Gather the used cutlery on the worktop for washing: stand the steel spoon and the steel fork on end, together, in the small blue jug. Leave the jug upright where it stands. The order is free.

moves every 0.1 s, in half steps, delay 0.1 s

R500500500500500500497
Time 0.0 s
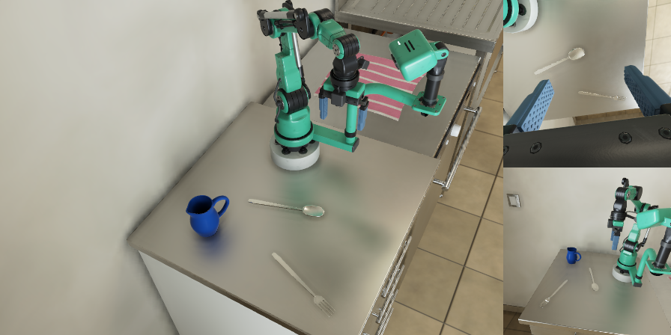C546 R533675443500600500585500447076

R496504498500504500500
R488510495500510502488
R477522492500518504500
R467536489500526504478
R461548488501534506500
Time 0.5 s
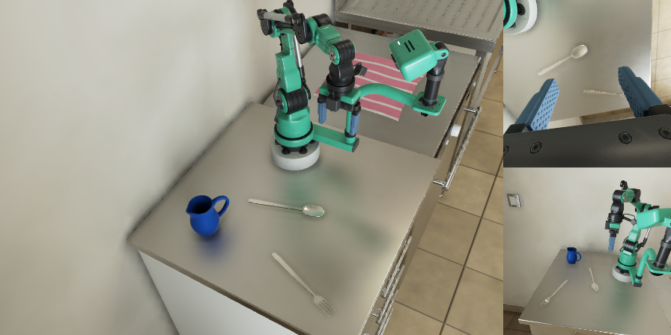C546 R529679442499600500579501439055

R461554488501536506491
R461560488499536506500
R465562491499536508490
R466564495501536508500
R468568495501536506491
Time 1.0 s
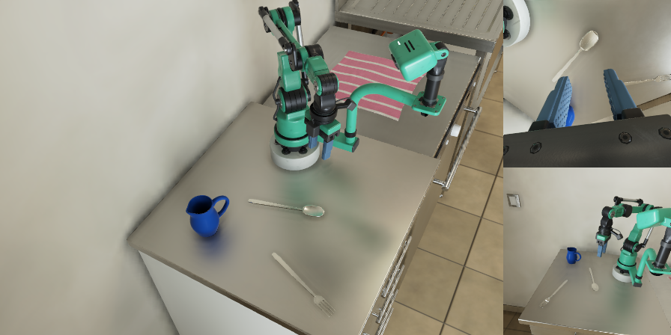C546 R518696439492600503552506415035

R470570495499536506500
R474572498499536506496
R476574502499538506500
R478574502501536506500
R482574502501536508500
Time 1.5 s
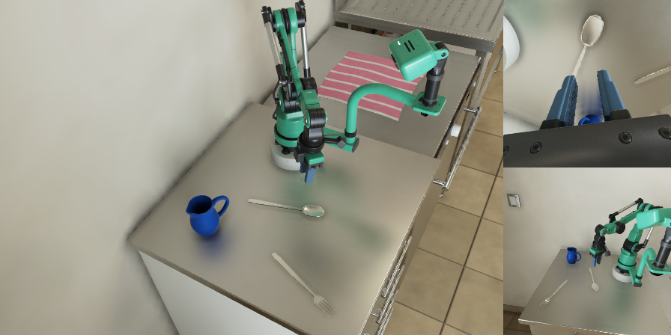C546 R512714438489599506523508403022

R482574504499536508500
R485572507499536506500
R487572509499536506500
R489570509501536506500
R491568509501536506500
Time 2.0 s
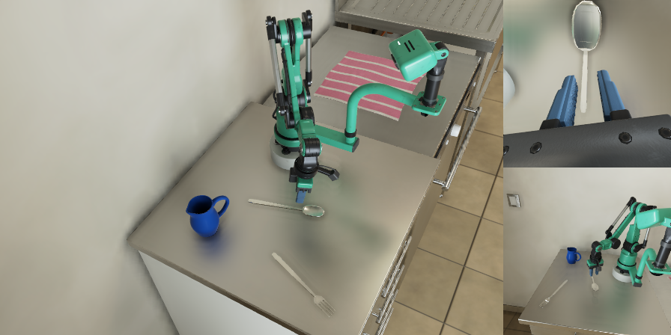C546 R507734440485598510489509401022

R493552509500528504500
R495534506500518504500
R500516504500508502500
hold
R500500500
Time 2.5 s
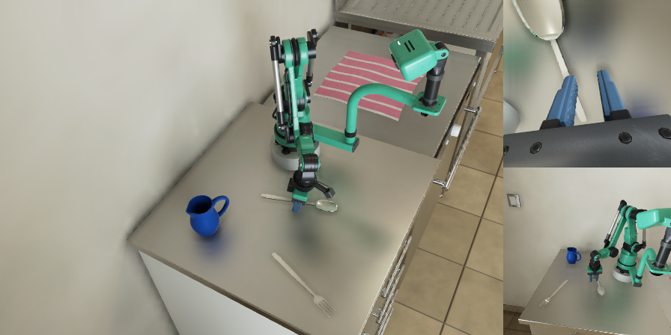C546 R506744442484598514471508405022

hold
R500500500500500500540
R504498500500500502540
R510496499500500504540
R520496498499498508540
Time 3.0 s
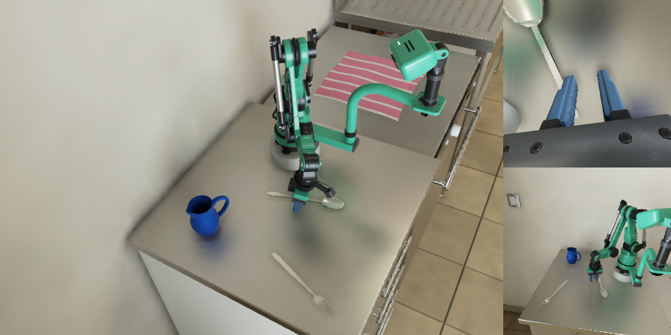C546 R507743441483598513471508405030

R530496497497498514540
R539498496496498516524
R541502496496498516500
R532504497497498514500
R522504498497498510500
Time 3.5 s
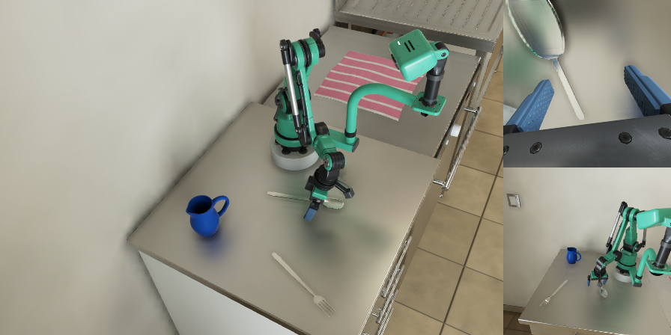C546 R516743441471595511472502404076

R512504499497500506500
hold
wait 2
R498502500
R496506502500504500500
R496510502
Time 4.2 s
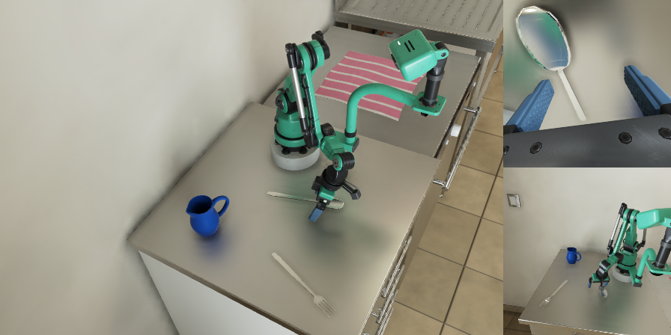C546 R518744441467594509472500404076

R496510502
R496510502
R496510502
R496510502
R500500500
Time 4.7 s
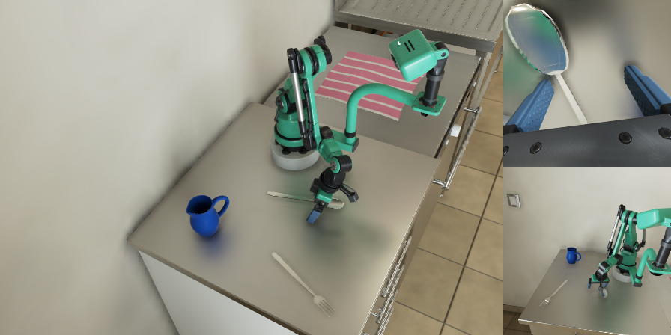C546 R517747441467594510471500404076

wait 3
R500500500500500500500
hold
R500500500500500500460
R500500498500500500460
R500500498500500500460
hold
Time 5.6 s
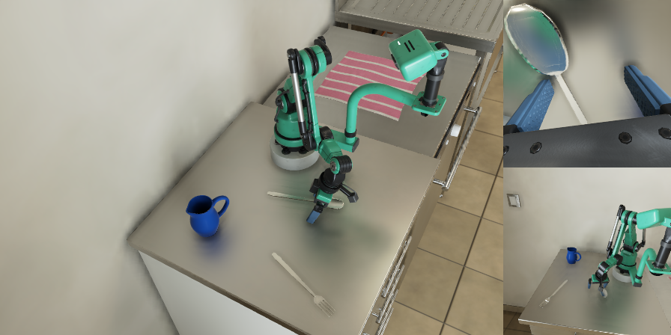C546 R517747441467594510470500404076

R500500500500500500460
R500500500500500500460
hold
hold
hold
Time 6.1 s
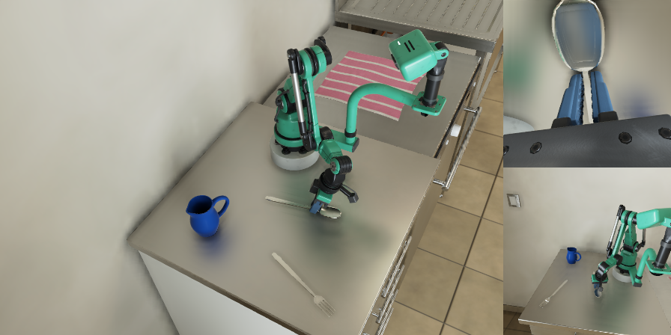C546 R517747441467594510470500404006

hold
R500488500496504496500
R500472498493508493500
R497452492487512487500
R491434485480516482500
R484426478478518480500
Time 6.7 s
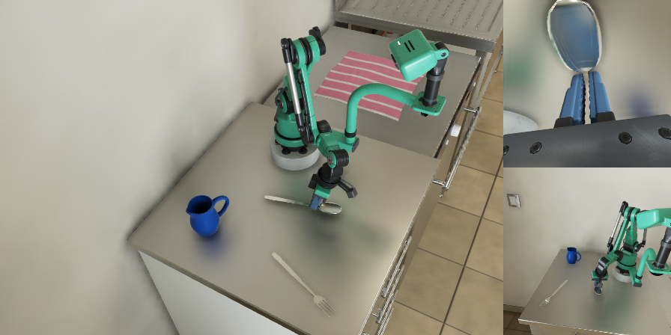C546 R517741440473596507465497406006

R476426474478518480500
R467424471476518480500
R461426466476520480500
R451426463476520478500
R443430462476518478500
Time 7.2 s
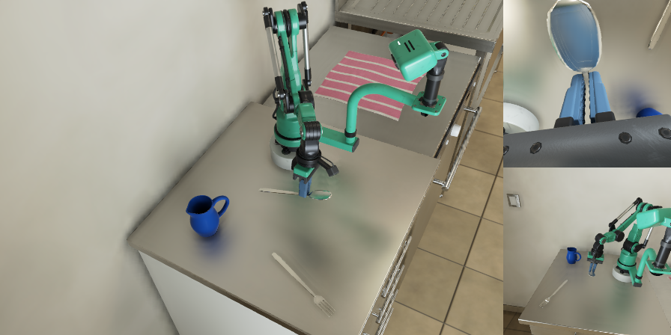C546 R510721433492599489448486416006

R437434466476520480500
R431436467476520480500
R422440470478520480500
R418442476478520480500
R415448482476520480500
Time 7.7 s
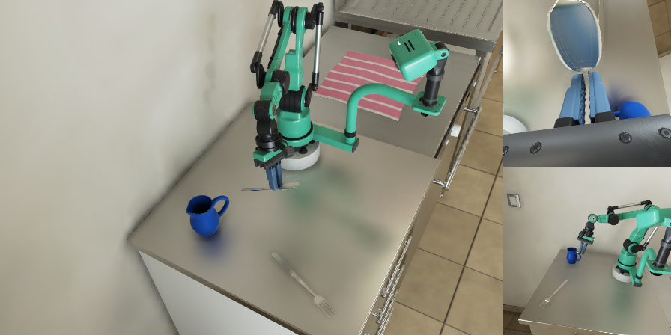C546 R492703424508594468431482430006

R415454488476518480500
R414456494478518478500
R420462498480518480500
R440474500483514486500
R462486502489510491500
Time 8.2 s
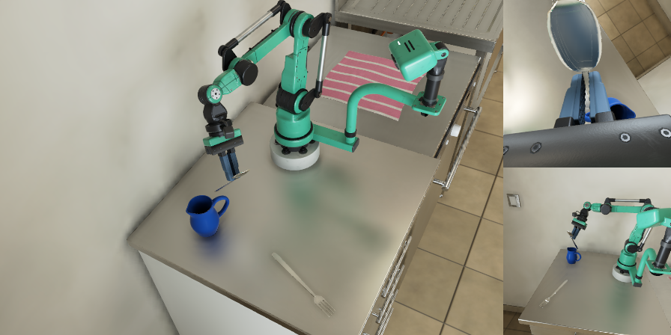C546 R470690421518583447417484447006

R484494500494504495500
hold
R500500500
hold
R498500500500502500500
R488496503496504496500
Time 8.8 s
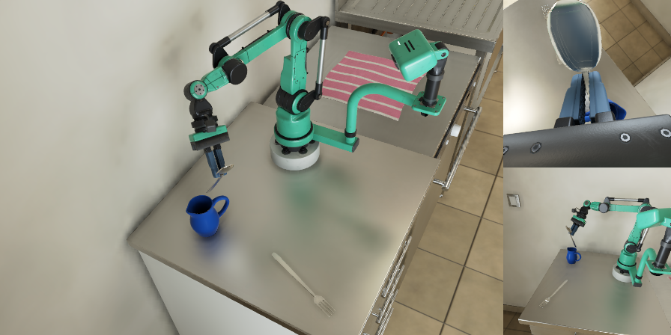C546 R464688421519579442414485452006

R473490505491508491500
R457486508485512487500
R445484511480516480500
R447488513476520478500
R457496512476520478500
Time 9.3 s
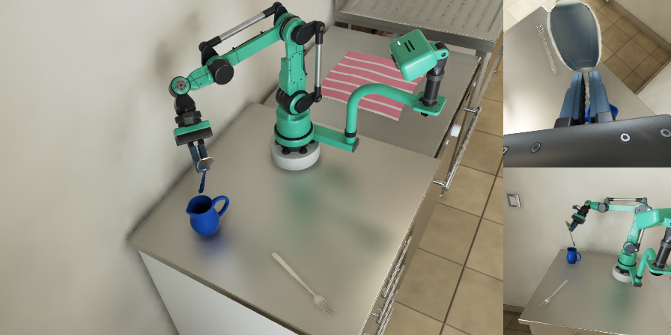C546 R454685424521568430408491463006

R471508507480520480500
R484522502486516483500
R494544497497510492500
R498562496510504499500
R501568494516500504500
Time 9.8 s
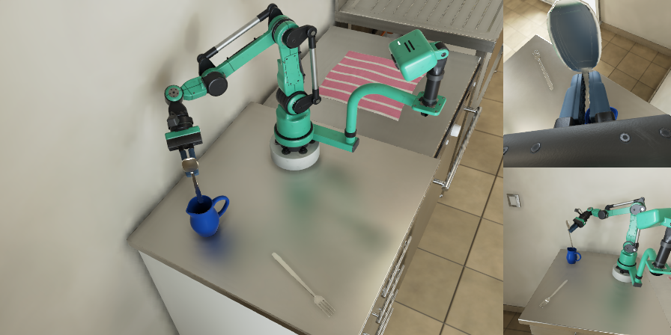C546 R449692425519557420403500477005

R501564494516500504500
R502560496514500505500
R502556496512500503500
R500550496512500503500
R500544498512500503500
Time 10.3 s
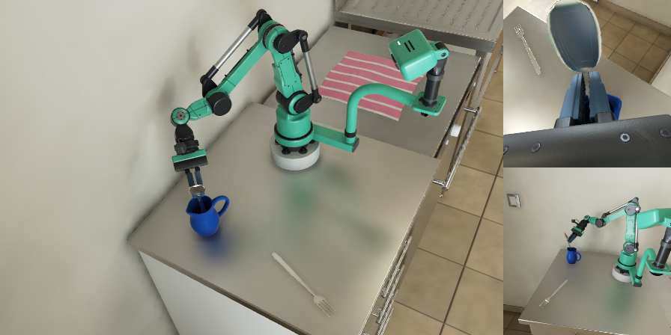C546 R449708423517567428403500477005

R500530500
R500518500504500500500
R500508500
hold
R500500500
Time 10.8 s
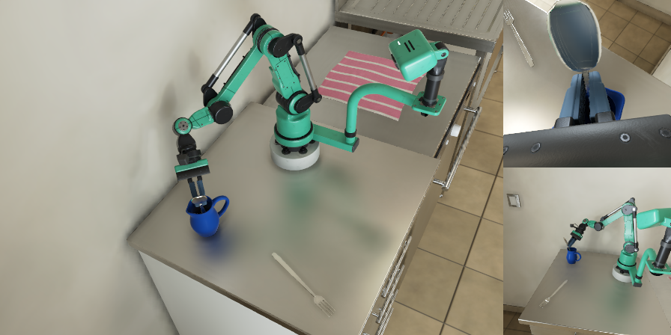C546 R449714423517571431403500477006

hold
R500500500500500500525
hold
hold
hold
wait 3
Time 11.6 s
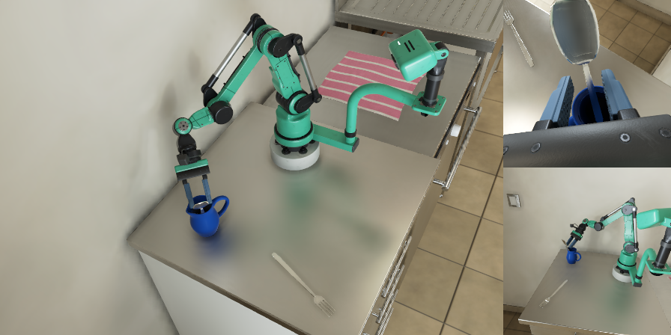C546 R449714423517571431403500477031

hold
R499490510506498503500
R500478520512496505500
R512466521521492510500
R531460513529488515500
R553468491533486515500
R569482468531486515500
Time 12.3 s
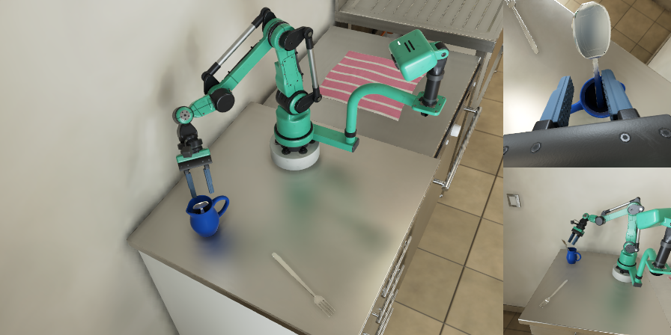C546 R454707426514583446405497470031

R581494452529488515500
R584502444527490515500
R584512438525490512500
R583520436523490510500
R583526432523490510500
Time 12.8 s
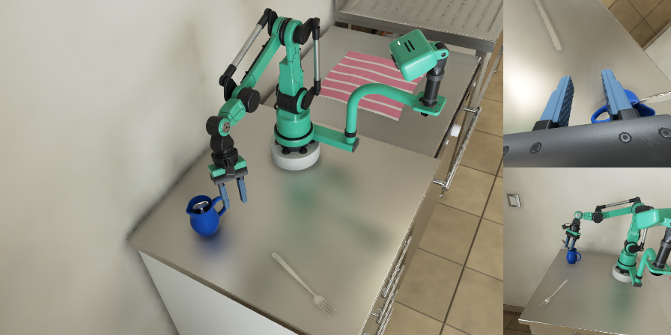C546 R475707412507595471409494458031

R581532433523490510500
R577538435523490510500
R574544437521490510500
R570552438523490510500
R566560444523492510500
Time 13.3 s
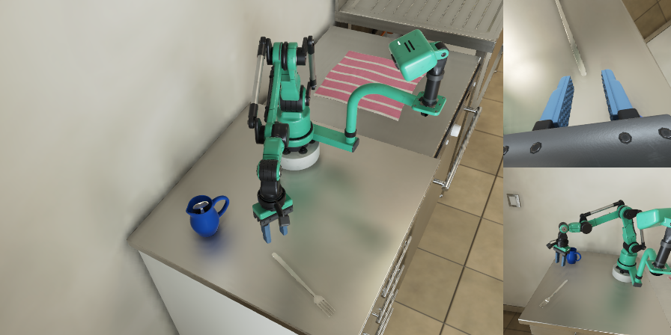C546 R494716396499600490414495450031

R557570449525490512500
R546578458525490512500
R533580473523490510500
R519578486521492510500
R509560495515494507500
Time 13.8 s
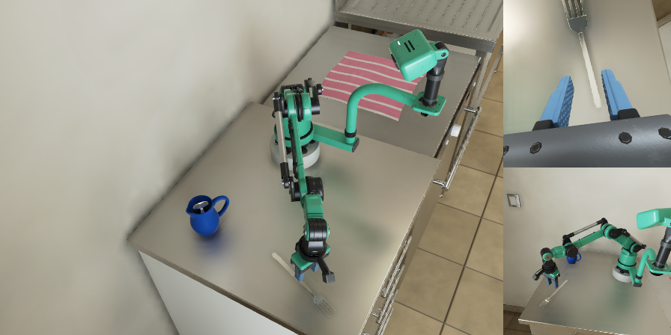C546 R508735385489599513419498442031

R500536500510496503500
R498516502
hold
hold
R498508500
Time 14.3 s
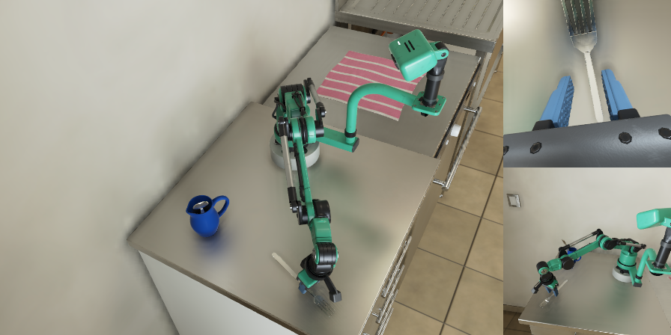C546 R509744384485597521421500439031

R494516499500502500500
R494516499
R496510500
hold
hold
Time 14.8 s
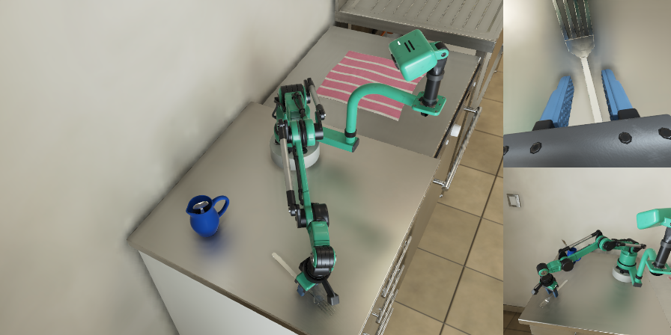C546 R508747384485597521420500440030

R500500500500500500469
hold
hold
hold
hold
hold
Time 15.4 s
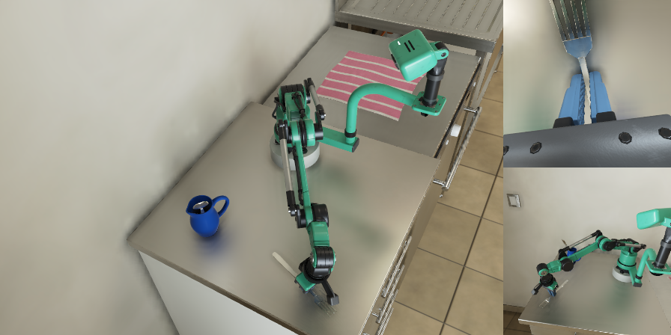C546 R508747384485597521420500440006

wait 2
R500486500494502499500
R498468502488504495500
R491444505481506490500
R483424510475508488500
R470416519471508487500
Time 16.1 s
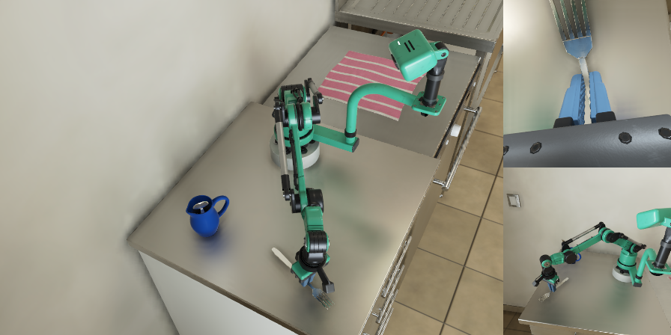C546 R507738385490599511418498443006

R461418526469508485500
R453420534469508485500
R446424537471508487500
R442430541473508487500
R437436544473508487500
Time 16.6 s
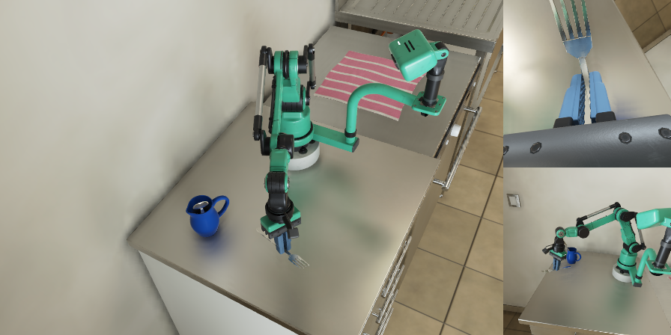C546 R495717393503599483414494450006

R435440548473508487500
R435444548473506487500
R431444550473508487500
R429448549473508487500
R431454550471508487500
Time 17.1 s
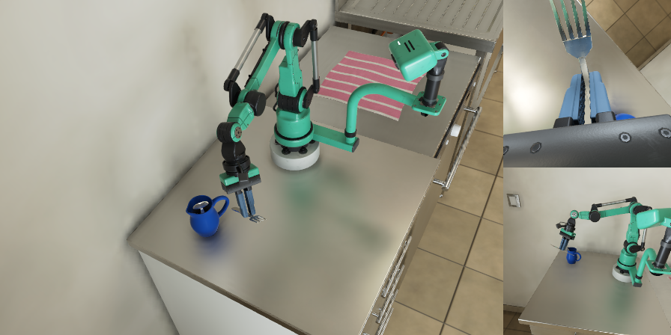C546 R477701406512590458409493459006

R435458546473508487500
R448468537479506490500
R465480525487504493500
R483492510494502497500
R496498502498500500500
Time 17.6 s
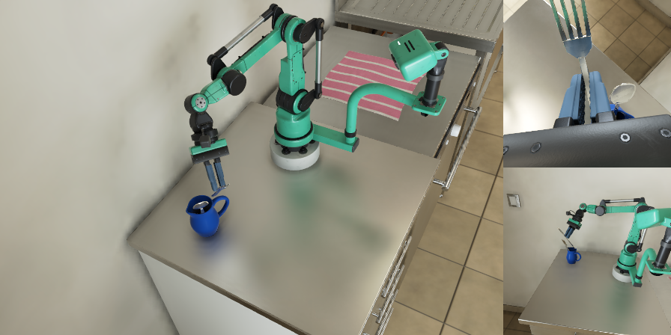C546 R463692416517579441407494465006

hold
hold
R489496509496502498500
R476490518488502495500
R461484528479504490500
R450480535473504485500
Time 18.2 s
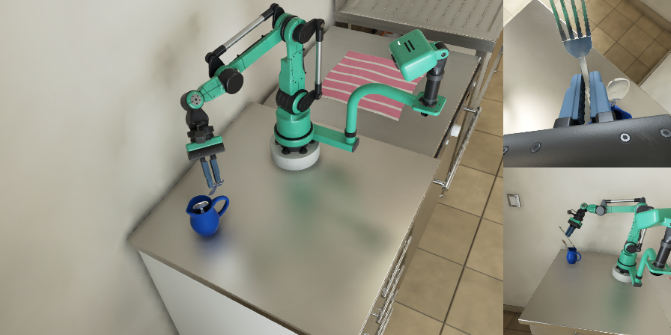C546 R461691417518576437406494466006

R453484534469504483500
R459492526469506483500
R470502517471508485500
R483516510475506488500
R494540503490504495500
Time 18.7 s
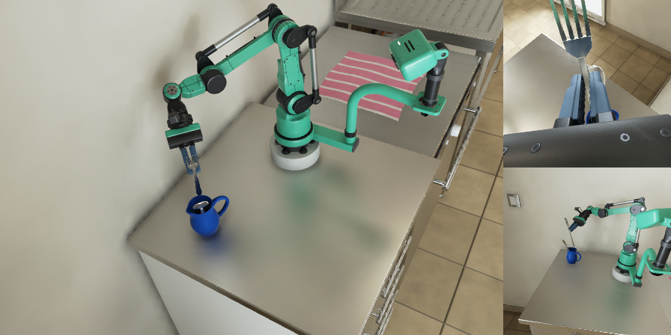C546 R450688425523553419404499472006

R498558498510502501500
R500564496518500504500
R500562496518500506500
R502560496516500506500
R502554498516500504500
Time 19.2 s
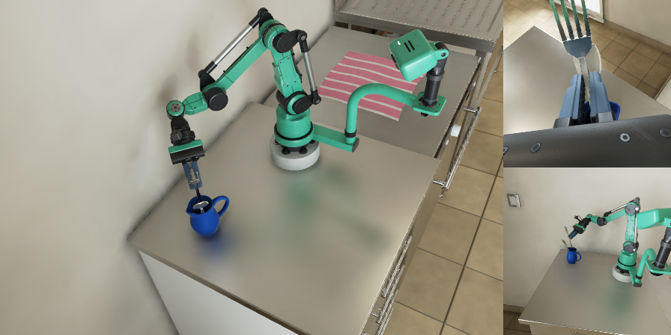C546 R449702425522557421404500473006

R500548498514500503500
R500540498512500503500
R500528500508500503500
R500518500
R500508500502500500500
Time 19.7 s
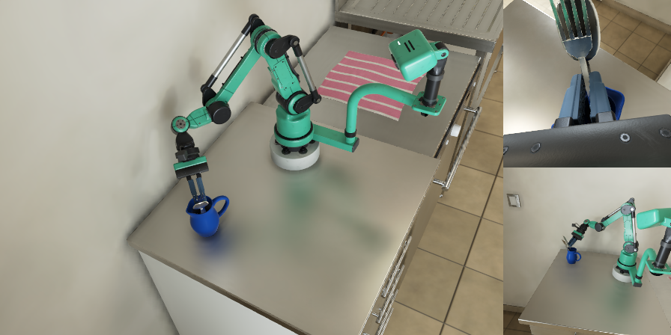C546 R449714424520566427404500473006

hold
hold
R500500500500500500524
hold
hold
hold
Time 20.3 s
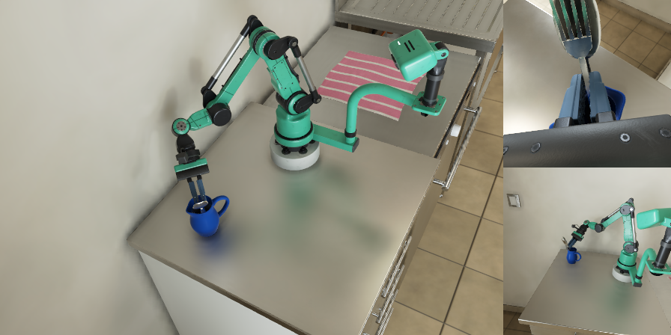C546 R449715424520566428404500473008

hold
hold
R500498502
R497490510
R496480522500500500522
R500466542
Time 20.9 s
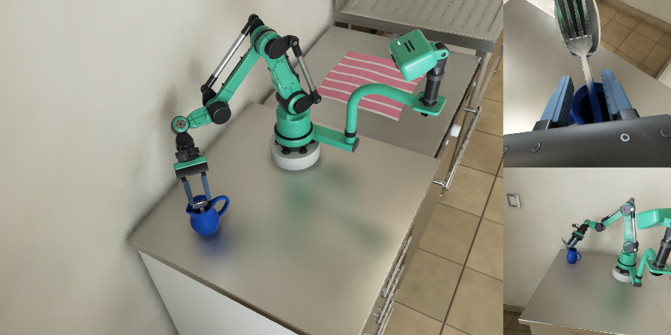C546 R449714426520566428404500473030

R508454559500500500540
R528458561500500500540
R545468555500500500540
R545482536
R534492521
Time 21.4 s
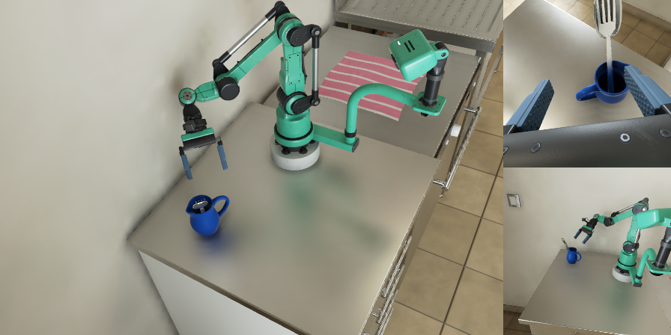C546 R455704440520566428404500474076

R517498508
R506500503
hold
hold
hold
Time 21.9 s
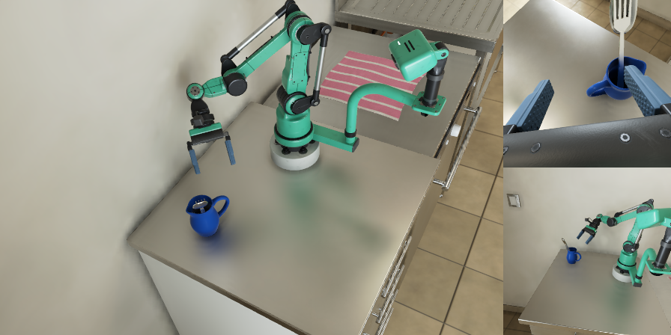C546 R459703441520566428404500473076

hold
hold
hold
hold
hold
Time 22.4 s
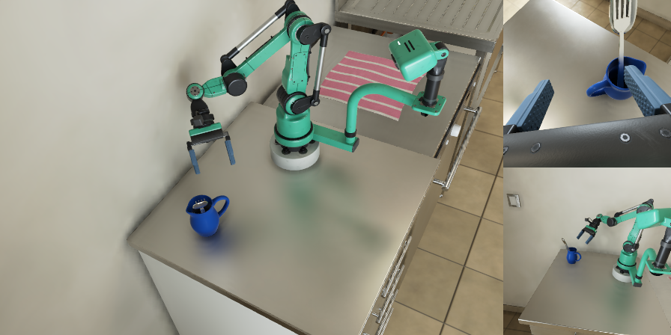C546 R459703441520566428404500473076

done
